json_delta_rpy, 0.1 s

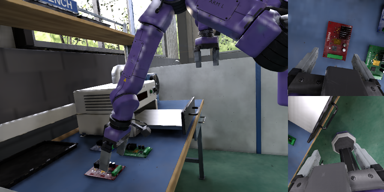R 483 89 332, 0 0 -100, 0 -100 0, 94. L 373 609 56, 24 24 -94, 71 -70 0, 94. Camera -189 695 340, 92 -36 -15, -38 -92 -10

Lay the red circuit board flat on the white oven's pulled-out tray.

{"left": {"position": {"x": 0.8, "y": 0.6, "z": -8.4}}}
